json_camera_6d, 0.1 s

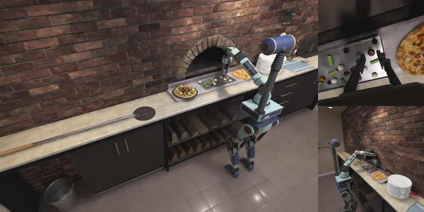R 788 -403 2082, 6 80 59, 92 -28 28, 42. Base. Camera 1030, -5 -80 -60
{"arm": {"position": [0.788, -0.403, 2.082], "rotation": [-0.392, -0.528, 0.753, 0.918, -0.281, 0.281], "gripper": 0.042}, "base": [0.000, 0.000, 0.000]}

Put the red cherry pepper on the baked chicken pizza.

{"arm": {"position": [0.789, -0.400, 2.085], "rotation": [-0.392, -0.530, 0.752, 0.918, -0.282, 0.279], "gripper": 0.042}, "base": [0.000, 0.000, 0.000]}
